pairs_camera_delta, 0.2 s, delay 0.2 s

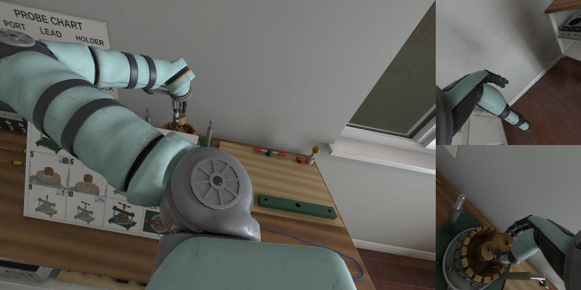R -137 -102 661, -16 77 62, 9 -61 79, 37, tips 14 13 104, 18 63 105, 3 63 105. L -391 448 -221, -16 77 62, 98 18 3, 81, tips 13 10 103, 18 -89 104, 3 -89 105. Base. Head -85 38. Camera 1344, 17 -77 -62

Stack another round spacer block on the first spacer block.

R: position x=-3 y=+12 z=+11 grip=-14 thumb thumb_x=+1 thumb_y=+16 thumb_z=-3 index index_x=+0 index_y=-11 index_z=-2 middle middle_x=+1 middle_y=-6 middle_z=-2 | L: position x=+0 y=+0 z=+0 rotation rx=+0.0 ry=-0.1 rz=+0.1 | base forward=+0 left=+0 turn_left=+0.0 | head pan=+0.1 tilt=+0.0
